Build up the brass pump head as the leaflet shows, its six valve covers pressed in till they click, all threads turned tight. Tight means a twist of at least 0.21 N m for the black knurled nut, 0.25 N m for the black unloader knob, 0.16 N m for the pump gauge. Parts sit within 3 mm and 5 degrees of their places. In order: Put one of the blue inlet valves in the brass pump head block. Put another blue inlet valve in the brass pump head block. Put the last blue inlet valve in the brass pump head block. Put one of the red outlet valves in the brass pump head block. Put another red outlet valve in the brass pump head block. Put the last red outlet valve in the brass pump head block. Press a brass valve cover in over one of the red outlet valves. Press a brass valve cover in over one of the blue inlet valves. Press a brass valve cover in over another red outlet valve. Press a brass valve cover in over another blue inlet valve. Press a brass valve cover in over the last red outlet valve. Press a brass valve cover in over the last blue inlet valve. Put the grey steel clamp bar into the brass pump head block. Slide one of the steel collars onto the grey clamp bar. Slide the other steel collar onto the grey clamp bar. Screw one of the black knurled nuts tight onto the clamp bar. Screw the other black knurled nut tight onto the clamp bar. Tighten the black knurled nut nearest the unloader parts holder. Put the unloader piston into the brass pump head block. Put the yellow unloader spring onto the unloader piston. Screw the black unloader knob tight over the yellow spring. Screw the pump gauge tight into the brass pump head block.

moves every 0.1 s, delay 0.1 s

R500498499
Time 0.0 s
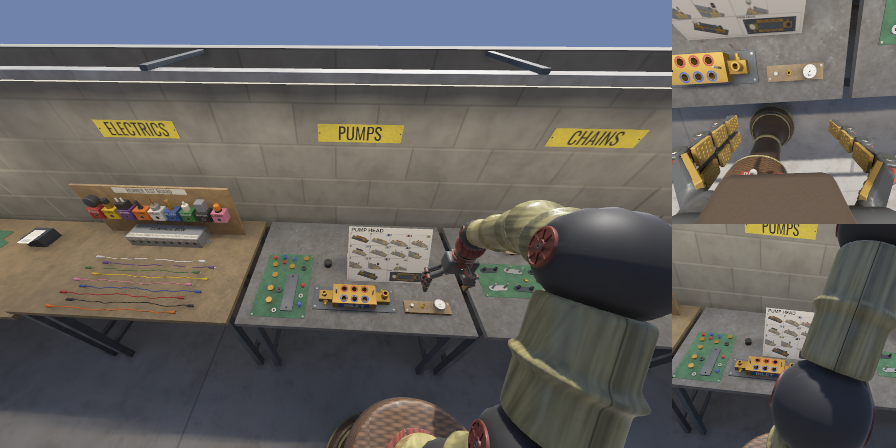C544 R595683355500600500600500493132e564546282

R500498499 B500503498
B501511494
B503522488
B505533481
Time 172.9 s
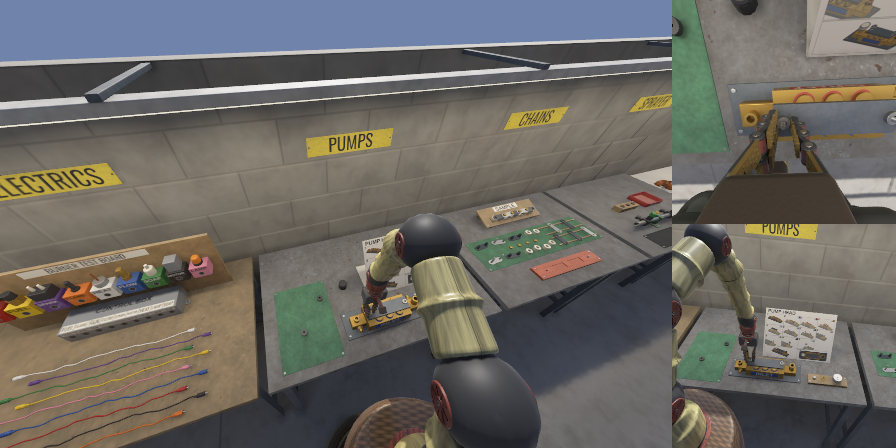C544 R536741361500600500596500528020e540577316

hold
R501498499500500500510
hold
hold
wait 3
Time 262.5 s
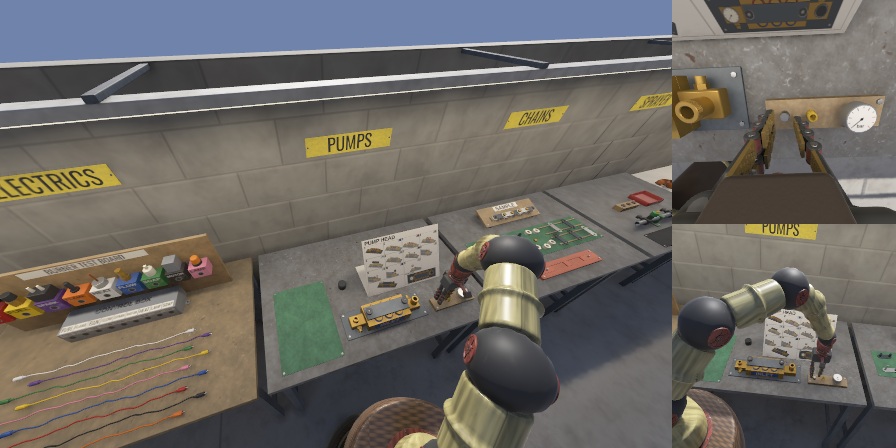C544 R624749380500600499596500529030e591598321

hold
hold
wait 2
R498497499
hold
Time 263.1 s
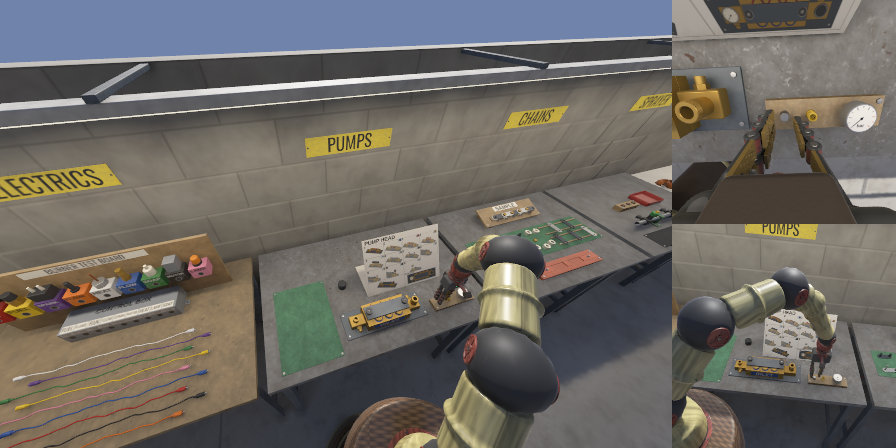C544 R624748380500600500596500528030e591598321

hold
hold
R500504500
R500509500
R500513500
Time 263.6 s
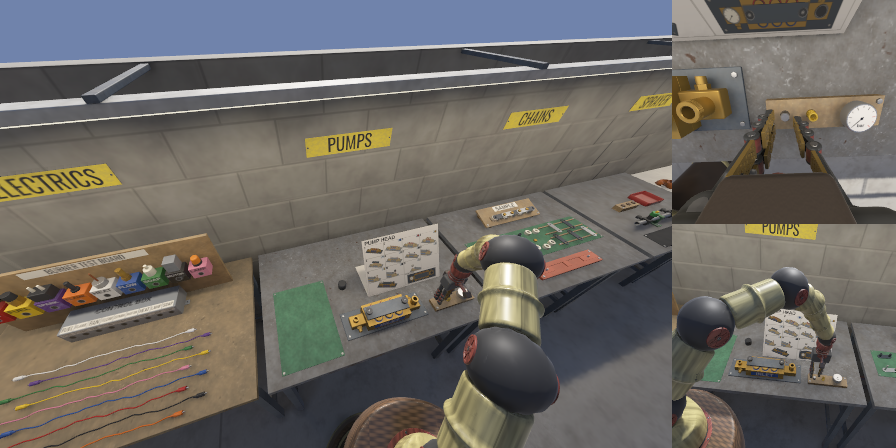C544 R624750380500600500596500528030e592600322

R500511500
R499508499
R499505498
R499501499
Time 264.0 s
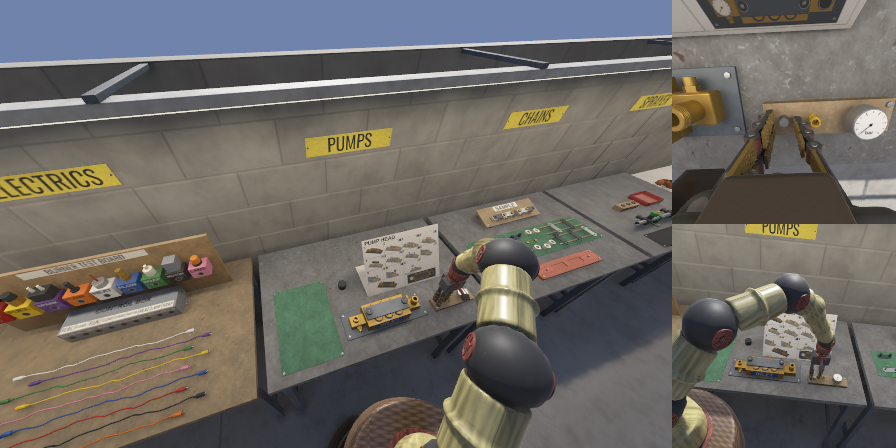C544 R624755380500600499596501528030e592603323

hold
hold
R499498499500500500482
hold
hold
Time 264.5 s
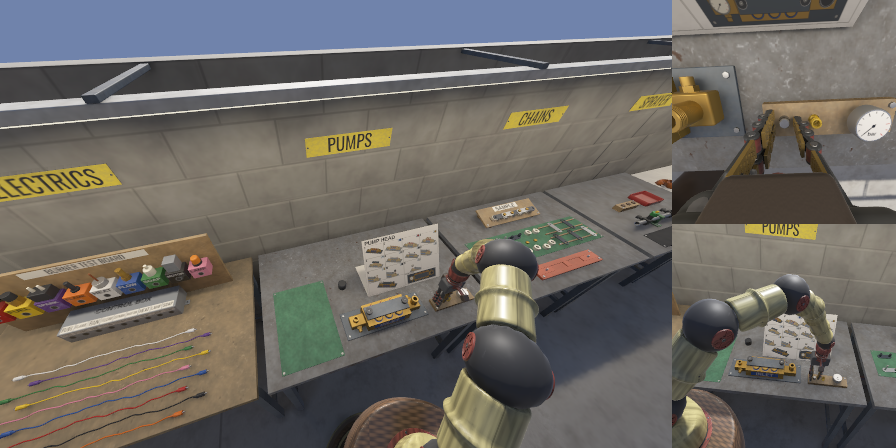C544 R625755380500600499596500528030e593603323

hold
hold
hold
hold
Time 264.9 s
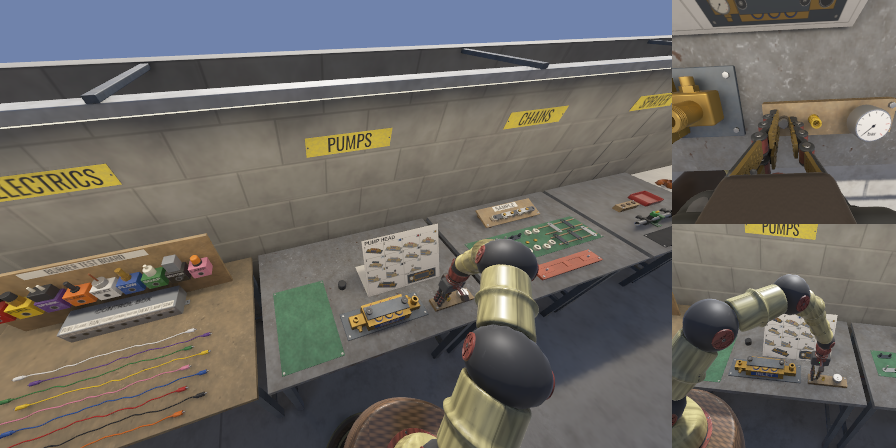C544 R625755380500600499596500528015e592603323

hold
R499498500500500500496
hold
hold
hold
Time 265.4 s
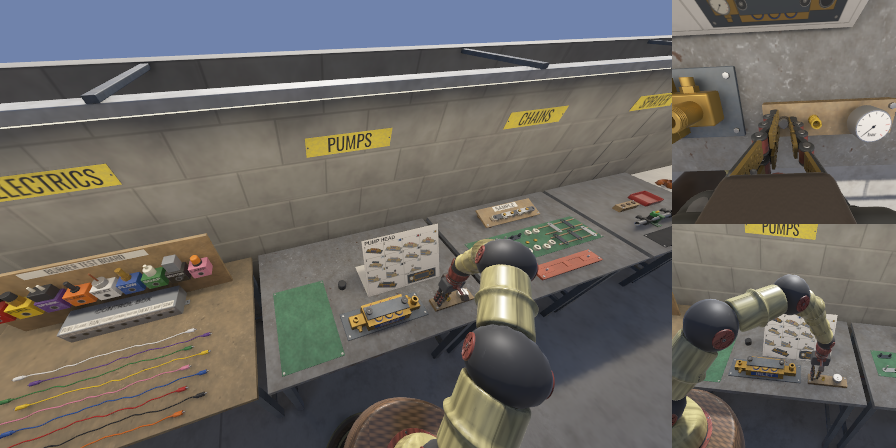C544 R625755380500600499596501528015e592603323

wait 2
R499490498
R497480498
R488467498
R476460497
R463460497
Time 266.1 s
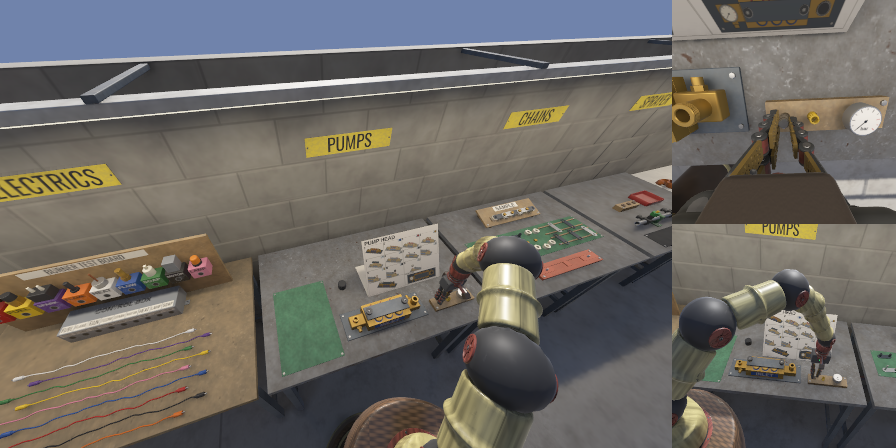C544 R621747380500600500596500528015e588594320

R453466496
R448472495
R449476496
R455486496
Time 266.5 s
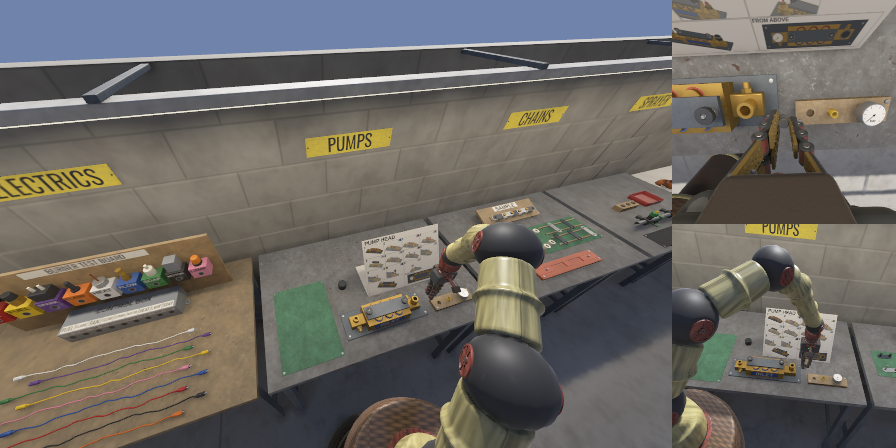C544 R604734379500600500596500528015e577582317

R463497496
R478507496
R492510498
R500508499
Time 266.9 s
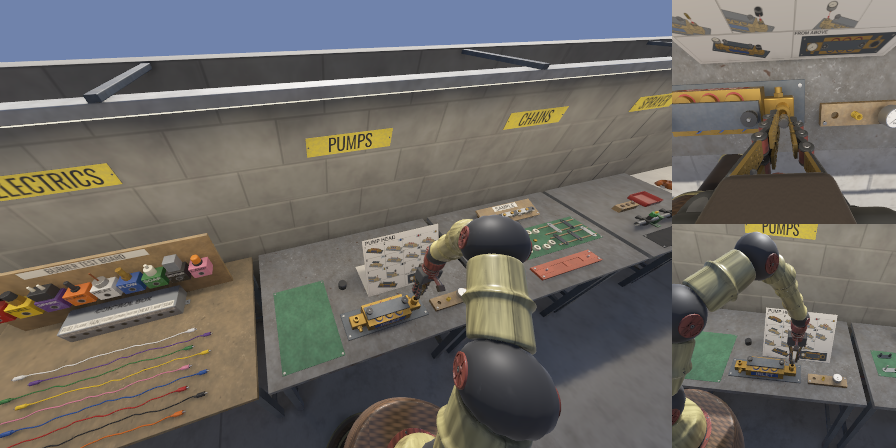C544 R592733378500600499596500528015e572581318

hold
hold
hold
hold
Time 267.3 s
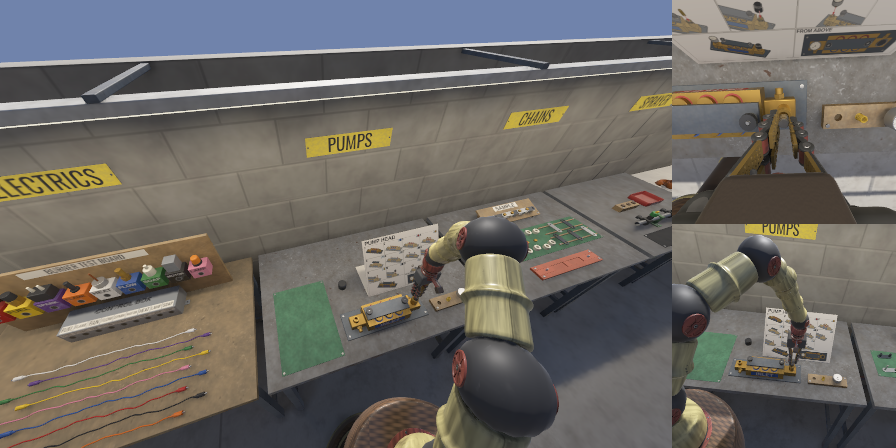C544 R592735378500600499596501528015e572582318

R499499499
R499500499
R499501499
R499502499
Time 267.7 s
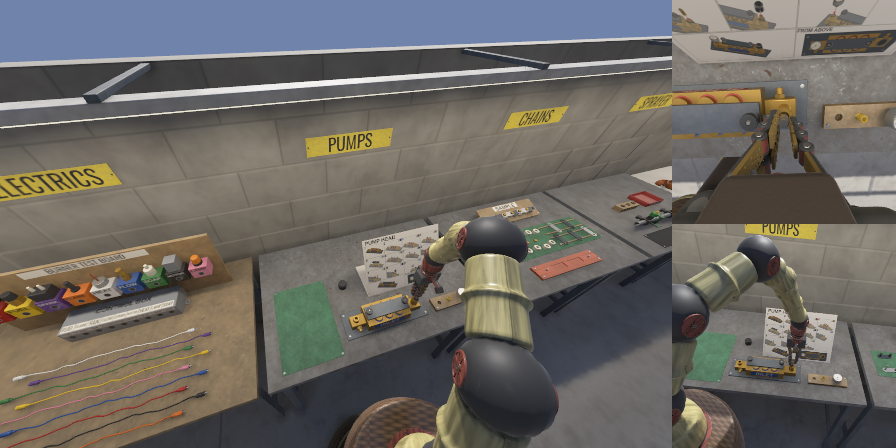C544 R592736378500600499596501528015e572582319

R499503499
R500504499
R500503499
R500503498
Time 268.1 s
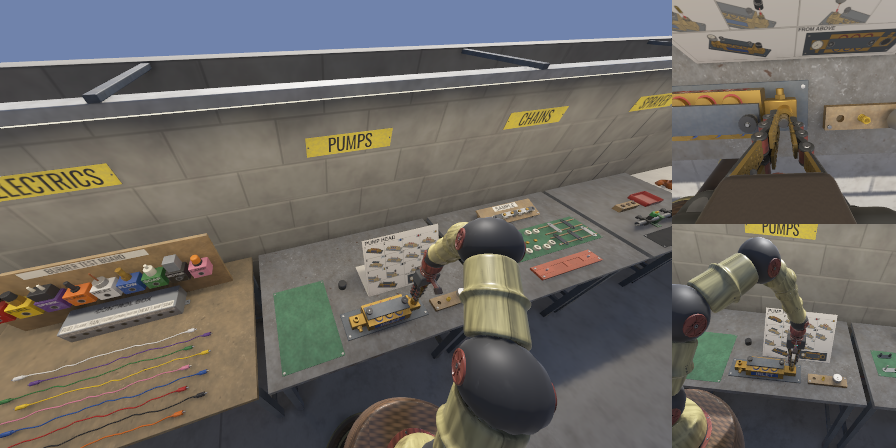C544 R592738378500600499596500528015e572584320

R499503498
R499504498
R499504499
R499504499
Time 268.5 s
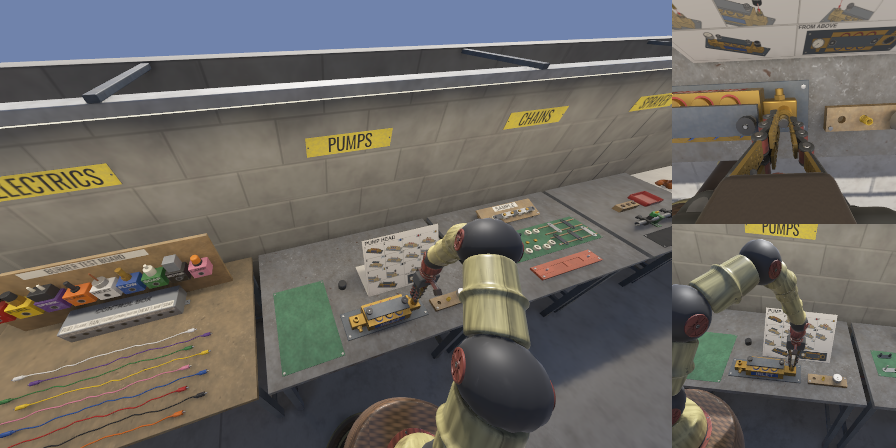C544 R591740378500600499596500528015e572585320

R500502499
hold
hold
R499498499
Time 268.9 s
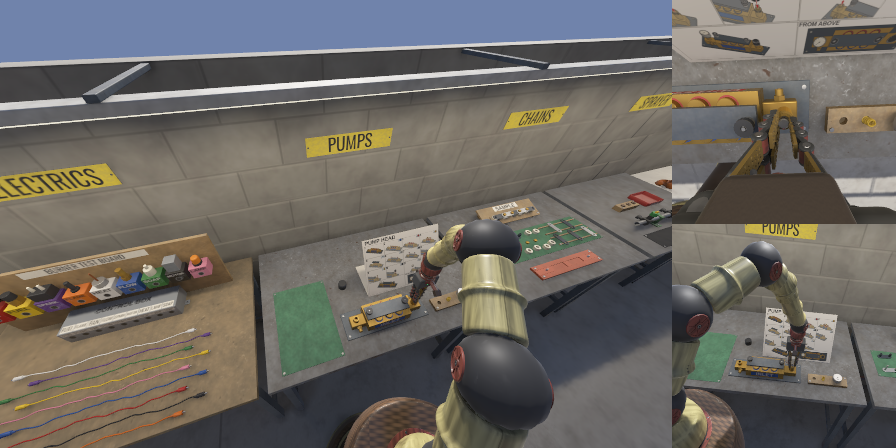C544 R592741378500600499596501528015e573586321

hold
R499499499500500500510
R499499499500500500509
hold
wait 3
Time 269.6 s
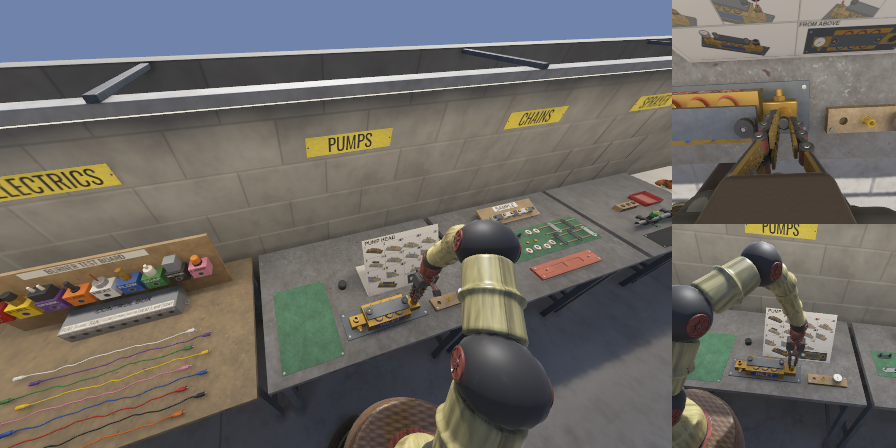C544 R591741378500600499596500528015e572586321

hold
hold
R500498499
hold
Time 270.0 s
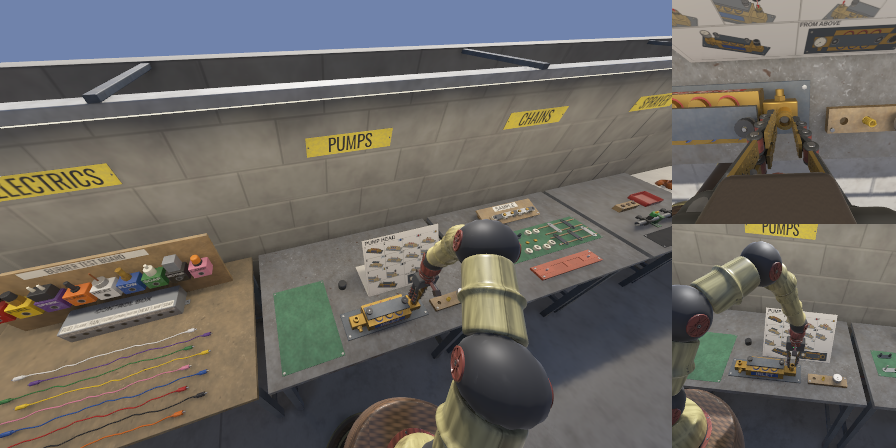C544 R591741378500600499596500528025e573586321

hold
R500498499
hold
R501498498
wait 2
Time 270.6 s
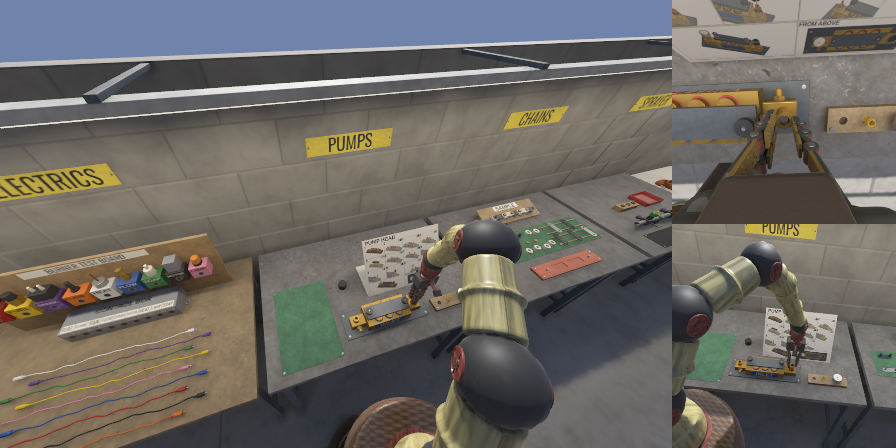C544 R592741378500600499596500528024e573586321

hold
R502493500500500500505
R508489501
R523489503
R537495503
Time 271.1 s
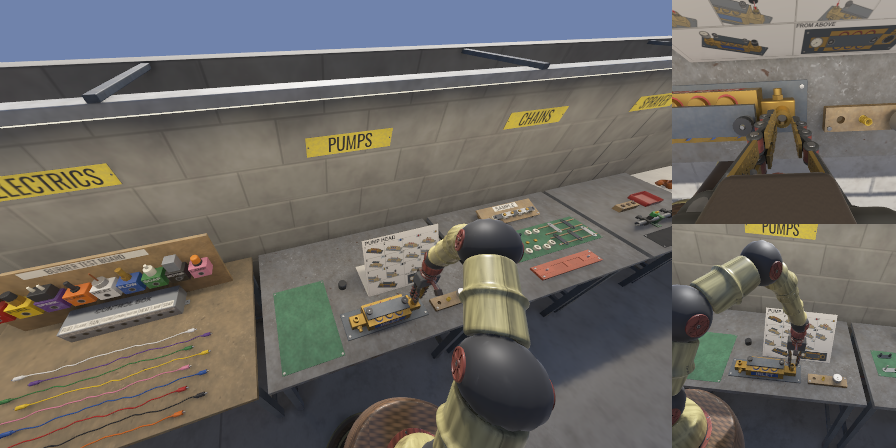C544 R594739378500600499596500528024e575585320

R547499505
R549501506
R549502506
R548502505501500499500
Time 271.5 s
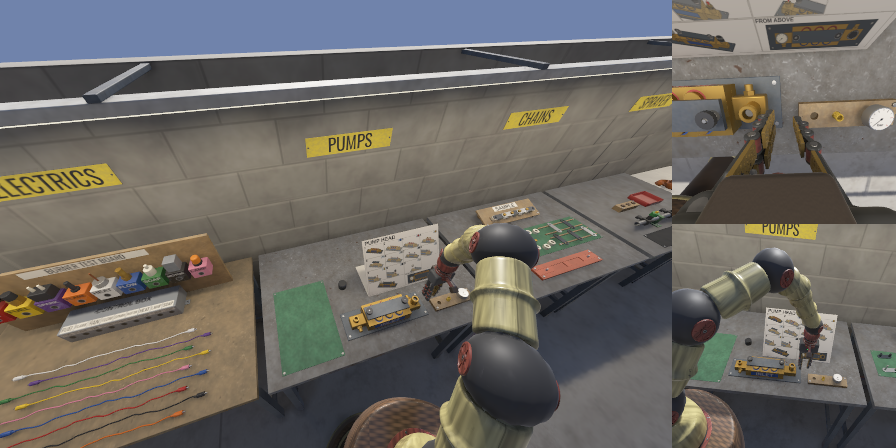C544 R612739381499600499596501528029e585590320

R548503505
R546504505
R538511504
R526517503
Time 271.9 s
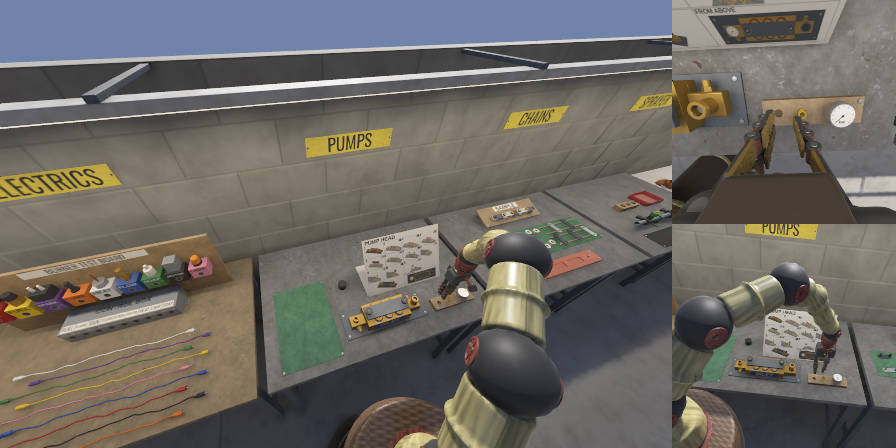C544 R632741383499600500596501528029e595598320

R513517501
R503512500
R499505499
hold
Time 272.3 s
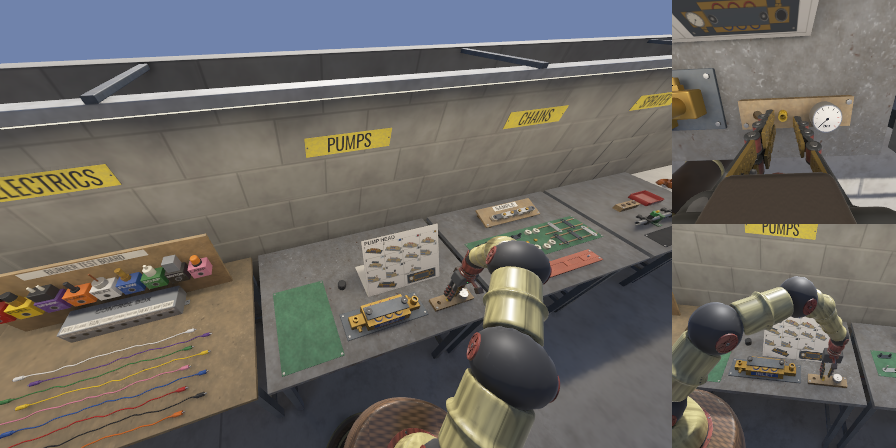C544 R637748384499600500596501528029e597603321

hold
R499506498
R498514498
R498515498
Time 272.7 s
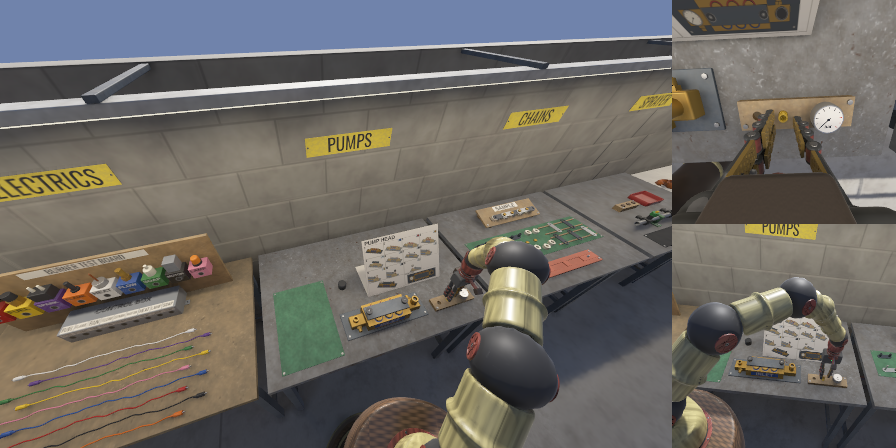C544 R637750384500600500596500528029e598606322

R498509499
R499502499
hold
hold
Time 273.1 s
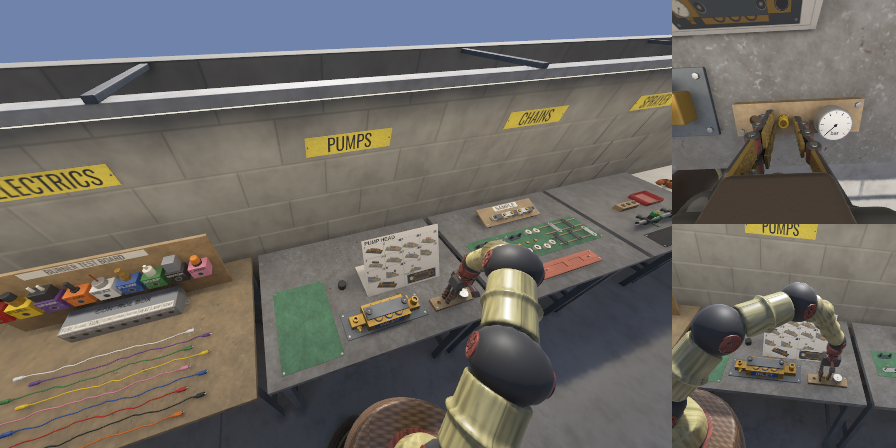C544 R637754383500600500596500528029e598607322

R499498499500500500471
hold
hold
hold
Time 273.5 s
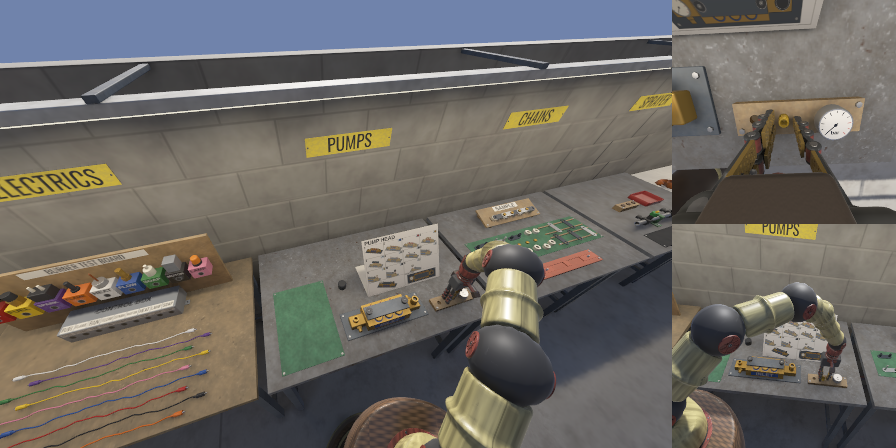C544 R637754383500600500596500528029e598608323

hold
hold
hold
hold
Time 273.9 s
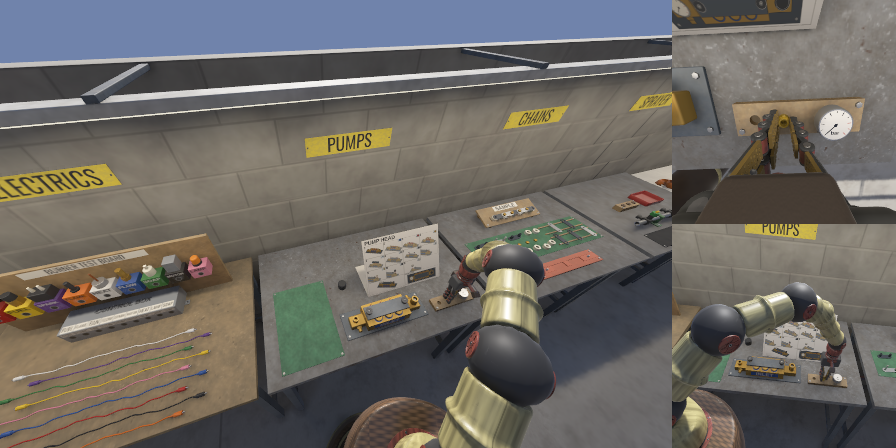C544 R637754383500600500596500528016e598607323

hold
hold
hold
hold
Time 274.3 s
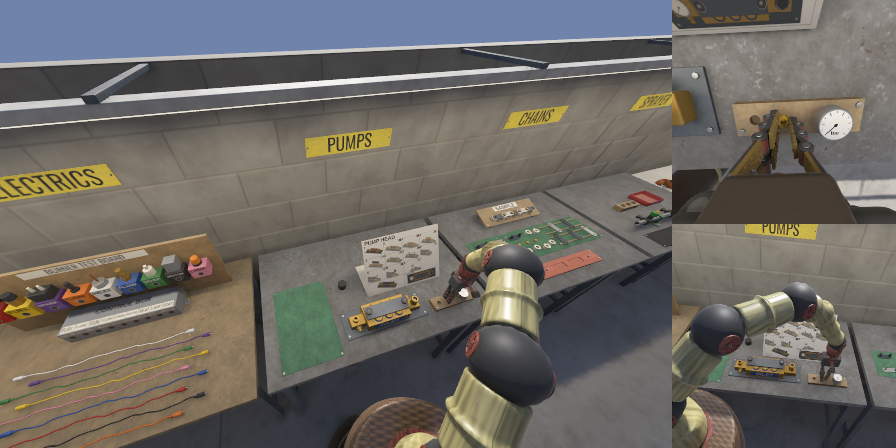C544 R637754383500600500596500528015e598607323

hold
hold
R498498499
hold
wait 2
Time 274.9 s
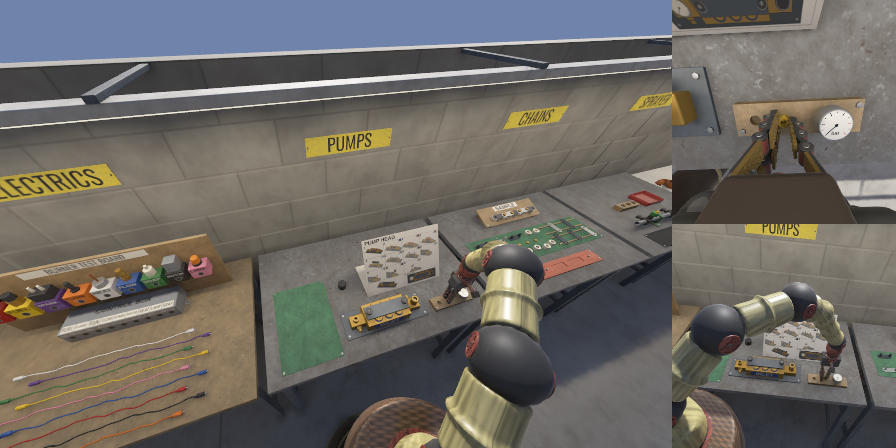C544 R636754383500600500596500528015e598607323

R499490499
R497480499
R486468497
R473463495
R460464494
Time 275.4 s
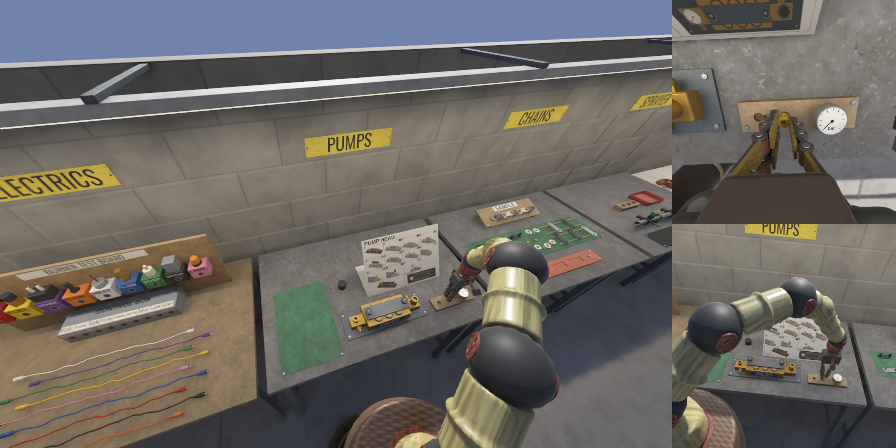C544 R633746383500600500596500528015e593598320

R451470493
R447476492
R446480492
R446480493
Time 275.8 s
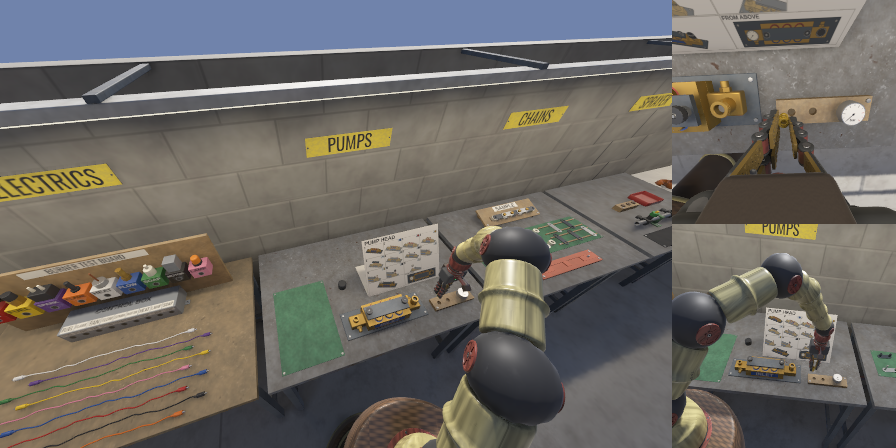C544 R615735381501600500596499528015e582585318

R446483492
R453491493
R462501494
R478510496
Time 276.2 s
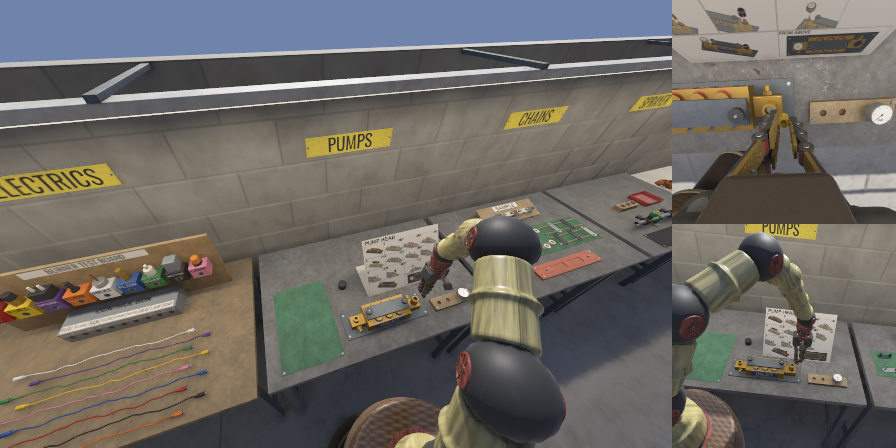C544 R595730378501600500596499528015e572579317

R492512499
R500508499
hold
hold
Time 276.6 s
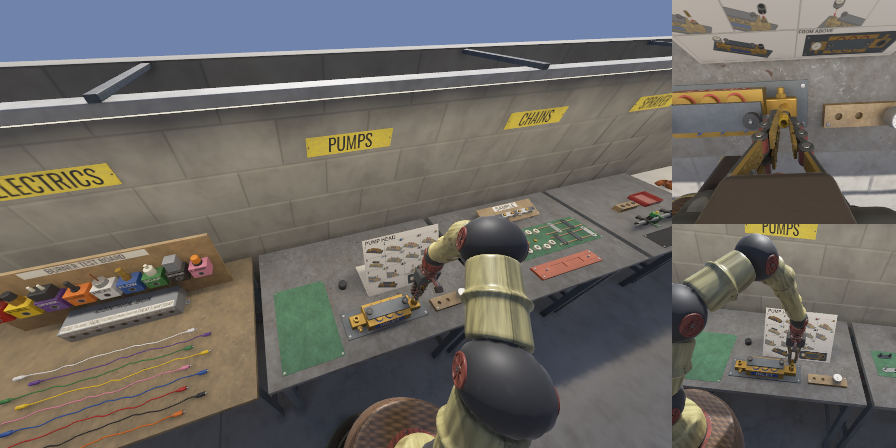C544 R591734378500600499596500528015e571581317

hold
hold
R500499500
R501500500
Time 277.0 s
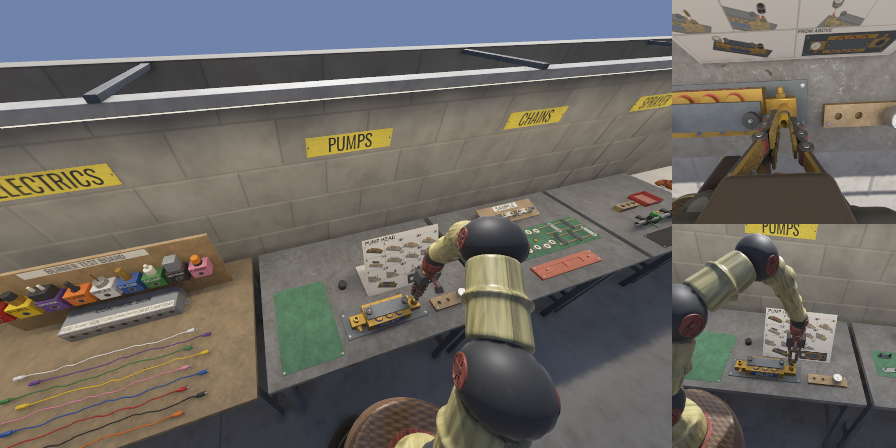C544 R591734378500600500596500528015e572581318

R501502499
R500503498
R500504498
R499504499
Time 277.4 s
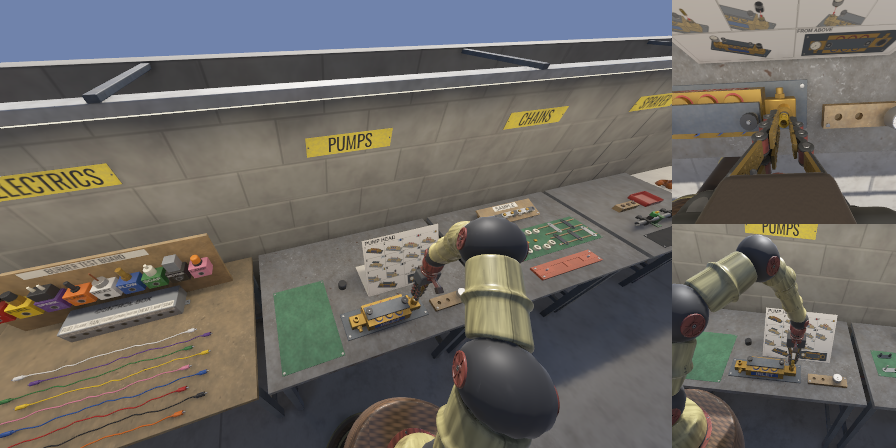C544 R591736378500600500596500528015e572582318

R499504499
R499504499
R499506498
R499505499
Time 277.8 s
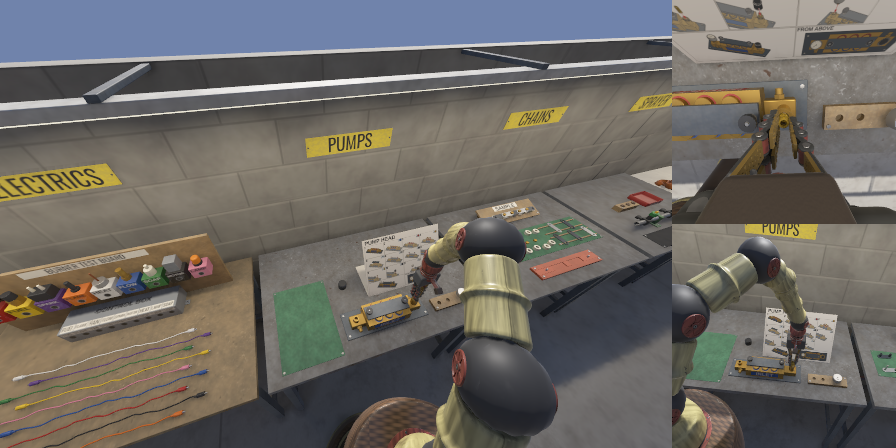C544 R592738378500600500596500528015e572584320

R500502499
hold
R499499498
hold
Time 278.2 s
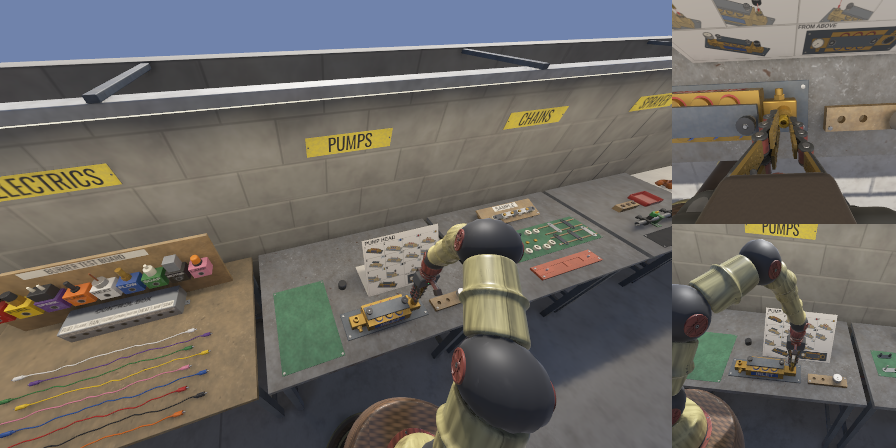C544 R592739378500600500596500528015e572584320

hold
R499500499500500500510
hold
hold
hold
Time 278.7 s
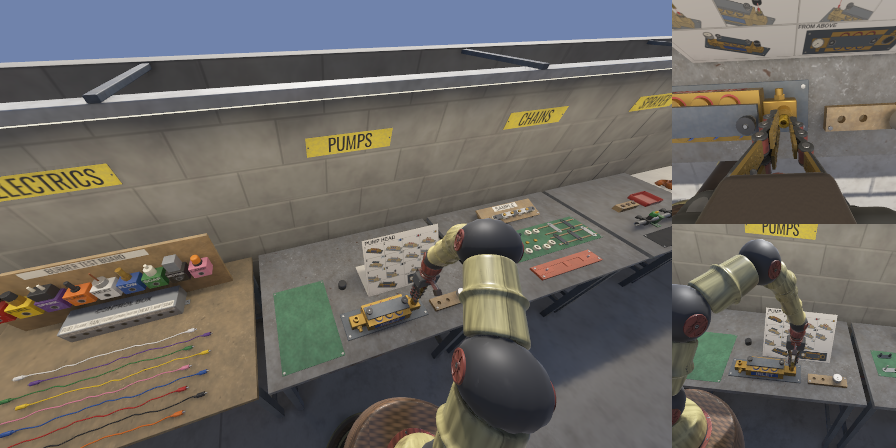C544 R591739378500600500596500528015e572584320

hold
R500498499
hold
hold
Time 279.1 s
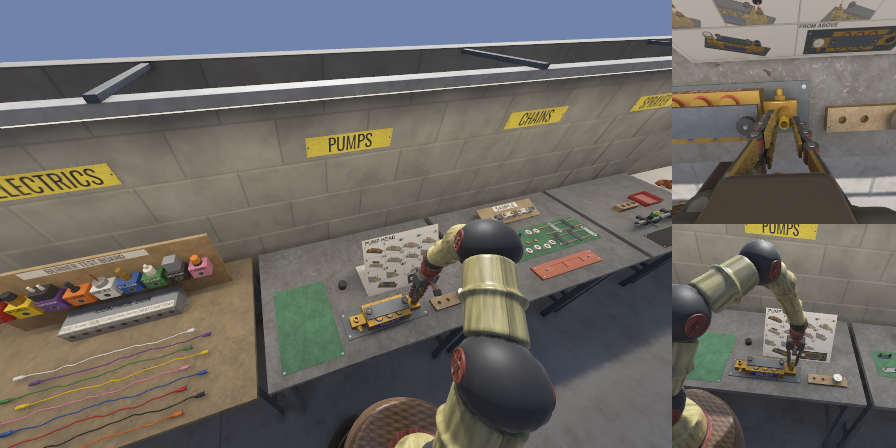C544 R591740378500600500596500528025e572584320

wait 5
R500499499
hold
hold
R500498499
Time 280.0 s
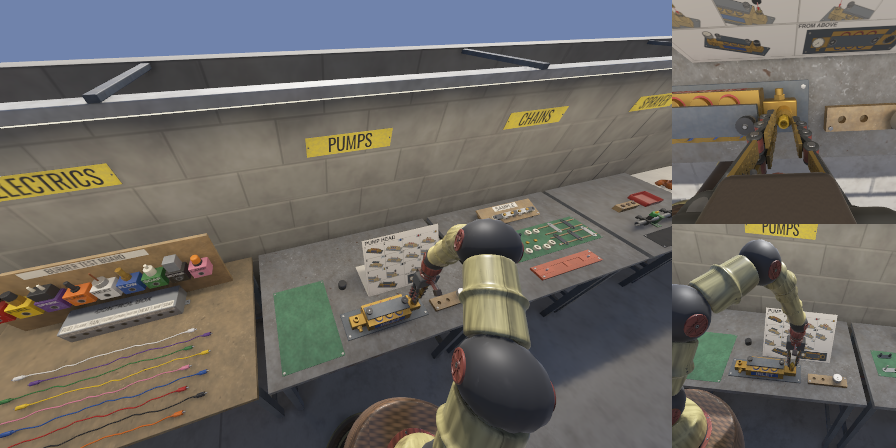C544 R592740378500600500596500528025e572585320

hold
R500497499
R500490499
R497482499500499500531
R484475500500495500500
R468475500500490500500
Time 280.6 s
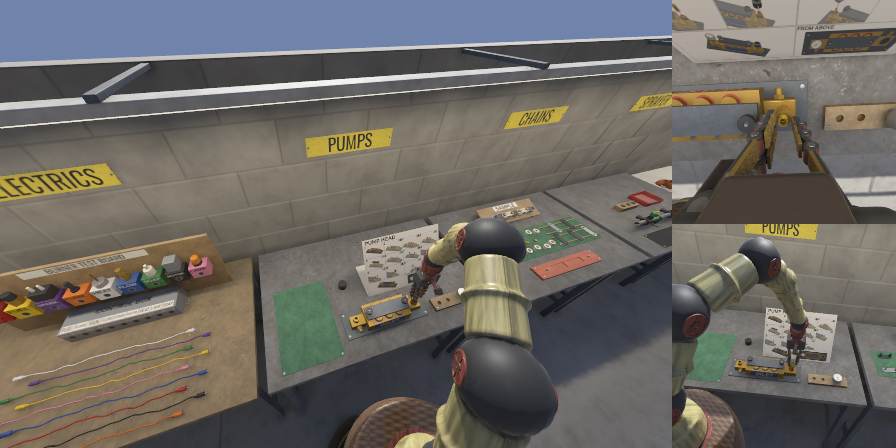C544 R591735378500600500596500529025e570580317

R454482501500486500500
R445493501499483500500
R442501502499482500500
R442504502500482500500
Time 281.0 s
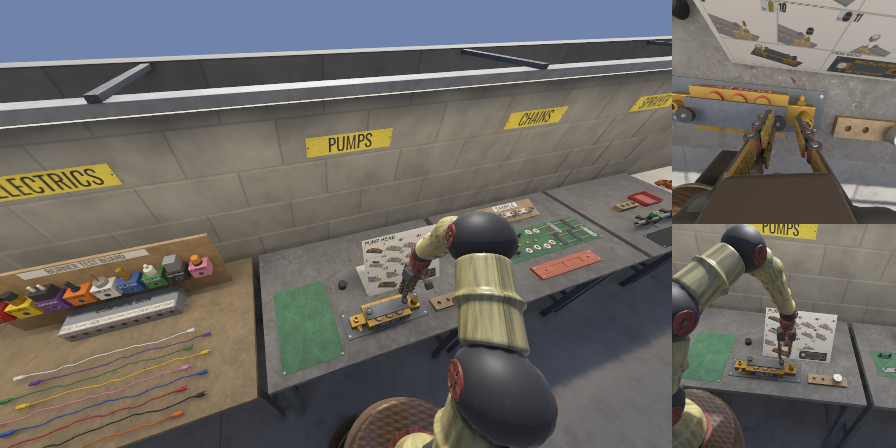C544 R572730379500600499588500548039e559577318

R443504502500483501500
R444504501500483501500
R444504502500483501500
R444505503501483501500
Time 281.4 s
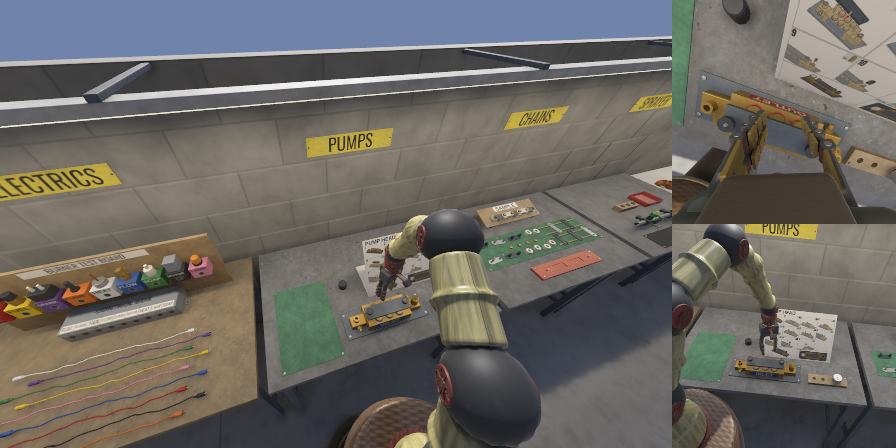C544 R550732380501600499573500568056e546578319

R446505510501483501500
R449507518500483501500
R453508527500483501500
R457510532500484501500
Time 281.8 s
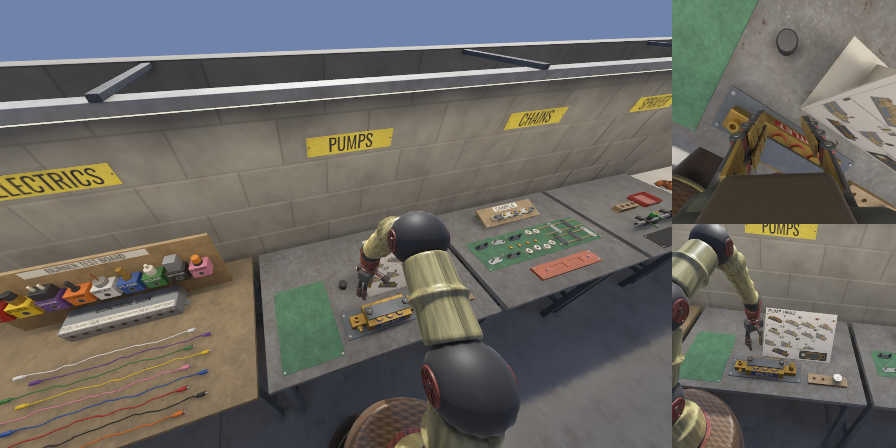C544 R528735386501600499555500584056e534584324

R461510537501489501500
R465512537
R471517532
R479521524
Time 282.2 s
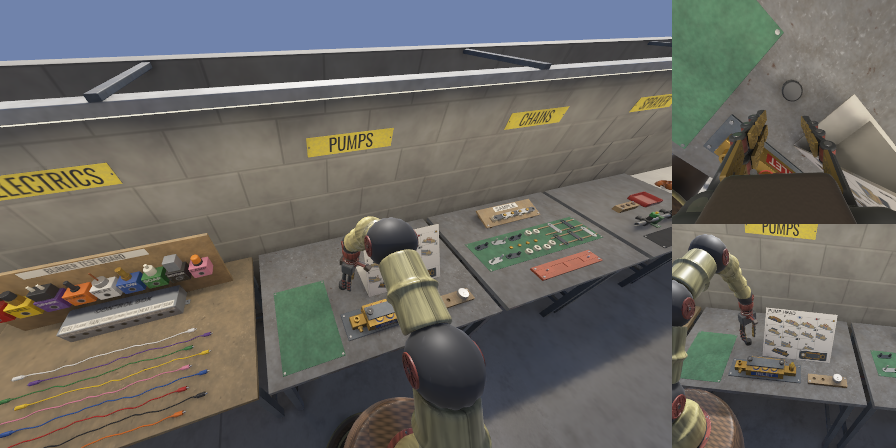C544 R512741401501600499544500590056e526596331

R489520512
R497514504501500501500
R502507498
hold
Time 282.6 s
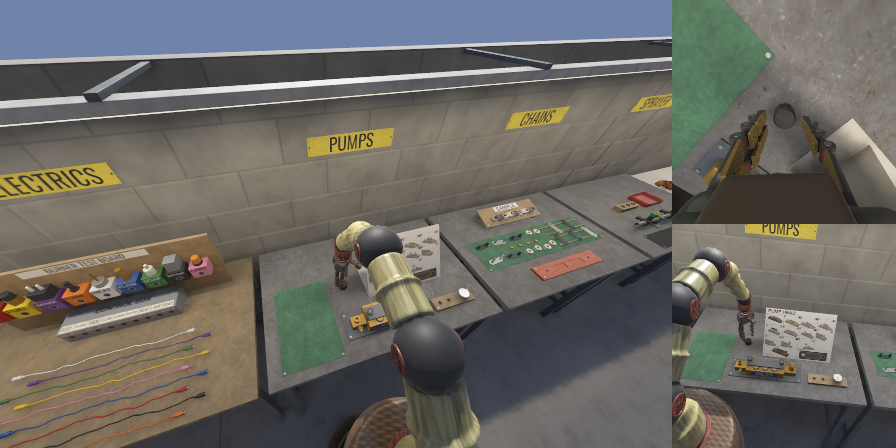C544 R508749405501600499544500590056e524603333

hold
hold
hold
hold
